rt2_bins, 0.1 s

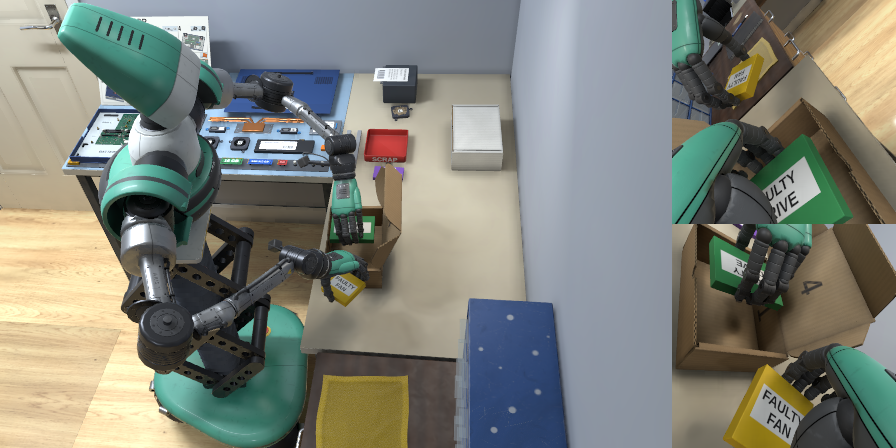R 408 -191 926, 12 -6 -99, 64 76 3, 71, tips 15 3 124, 21 89 125, 4 89 125, -13 89 122, -28 87 109. L 416 13 903, 13 -3 -99, 8 100 -2, 78, tips 15 1 124, 21 -92 125, 4 -93 125, -13 -93 121, -27 -86 110. Base. Camera 505 -1159 2170, -7 68 -73, 100 1 -9

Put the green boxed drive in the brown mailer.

0 128 128 128 128 128 128 106 128 128 128 128 128 128 128 128 128 128 128 128 128 128 128 129 126 114 128 128 128 86 128 128 128 128 128 128 128 128 128 128 128 128 128 128 128 128 128 128
